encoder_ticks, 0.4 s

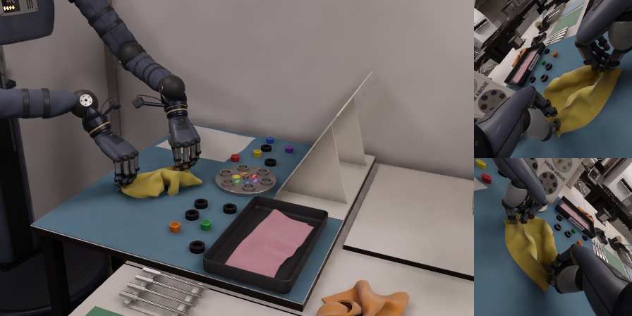R joints 42 23 -73 86 15 -62 62, 560 -56 35, 1 0 -100, 99 12 1, 0, tips 16 42 124, 21 56 125, 3 51 125, -13 49 121, -27 51 109. L joints 33 14 -38 69 35 -53 -7, 619 91 32, 0 0 -100, -83 55 0, 0, tips 15 -35 123, 20 -49 125, 4 -48 124, -13 -47 122, -28 -49 109. Torso joints 770. Base. Camera 1492 -939 670, -50 76 -41, 83 56 2
2531,2309,1220,3021,2213,1345,2756,0,16,42,124,21,56,125,3,51,125,-13,49,121,-27,51,109,2428,2212,1618,2828,2444,1449,1963,0,15,-35,123,20,-49,125,4,-48,124,-13,-47,122,-28,-49,109,770,0,0,2048

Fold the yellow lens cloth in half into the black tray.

2541,2316,1229,3044,2229,1323,2747,0,17,52,120,20,52,123,4,48,124,-13,48,121,-27,50,109,2436,2219,1621,2851,2447,1424,1972,0,16,-44,120,20,-44,123,5,-47,123,-13,-48,122,-28,-49,109,770,0,0,2048
